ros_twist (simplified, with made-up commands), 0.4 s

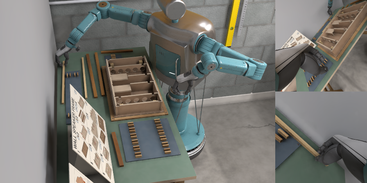R 570 -517 10, 0 0 -100, 83 -56 0, 5, tips 15 35 124, 22 56 126, 6 56 125. L 422 333 174, 0 0 -100, -64 77 0, 22, tips 15 -28 125, 21 -65 126, 4 -65 125. Base. Camera 1522 1116 1197, -56 -56 -61, -71 70 1

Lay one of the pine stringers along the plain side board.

right_twist: {linear: {x: -0.065, y: -0.098, z: 0.003}, angular: {x: 0.00, y: 0.00, z: 0.00}}
right_gripper: {position: 0.000}
right_thumb: {thumb_x: 0.000, thumb_y: 0.000, thumb_z: 0.000}
right_index: {index_x: 0.000, index_y: 0.000, index_z: 0.000}
right_middle: {middle_x: 0.000, middle_y: 0.000, middle_z: 0.000}
left_twist: {linear: {x: 0.000, y: 0.000, z: 0.000}, angular: {x: 0.00, y: 0.00, z: 0.00}}
left_gripper: {position: 0.022}
left_thumb: {thumb_x: 0.000, thumb_y: 0.000, thumb_z: 0.000}
left_index: {index_x: 0.000, index_y: 0.000, index_z: 0.000}
left_middle: {middle_x: 0.000, middle_y: 0.000, middle_z: 0.000}
cmd_vel: {linear: {x: 0.000, y: 0.000}, angular: {z: 0.000}}
